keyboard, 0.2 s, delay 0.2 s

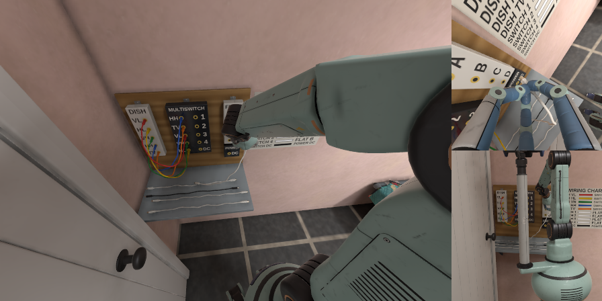R 84 399 476, 21 75 62, 12 61 -78, 0, tips 0 -1 143, 9 4 145, -10 3 145. Base. Head -25 43. Camera 1544, 0 69 73, 100 0 0

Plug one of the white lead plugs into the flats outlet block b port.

> a22 r5 w24 q4 l1 z35
